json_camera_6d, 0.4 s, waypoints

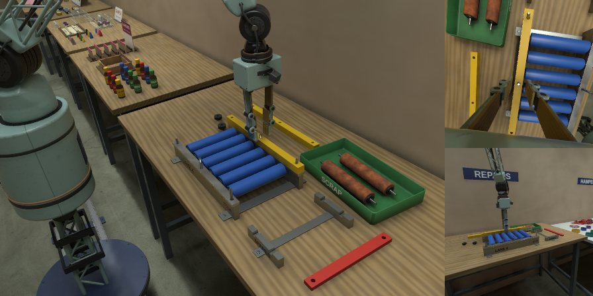R 121 -56 1197, 9 84 54, -87 34 -37, 40. Base. Camera 715, -10 -84 -54
{"arm": {"position": [0.121, -0.056, 1.197], "rotation": [0.492, 0.429, -0.757, -0.865, 0.336, -0.372], "gripper": 0.040}, "base": [0.000, 0.000, 0.000]}

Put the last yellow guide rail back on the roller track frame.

{"arm": {"position": [0.131, -0.093, 1.208], "rotation": [0.492, 0.430, -0.757, -0.865, 0.334, -0.373], "gripper": 0.043}, "base": [0.000, 0.000, 0.000]}
